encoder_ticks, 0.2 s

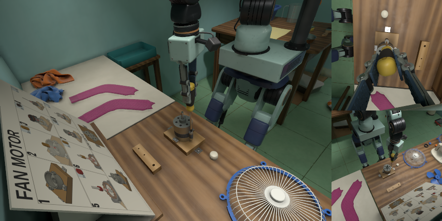R joints -22 16 -20 118 10 48 -114, 436 38 1003, 0 3 -100, 94 33 1, 31. Torso joints 380. Base. Camera 789 385 1338, -46 -63 -63, -76 65 -10
1802,2228,1819,3385,2161,2594,756,31,380,0,0,2048

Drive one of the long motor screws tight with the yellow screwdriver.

1756,2228,1770,3396,2177,2581,1072,20,379,0,0,2048
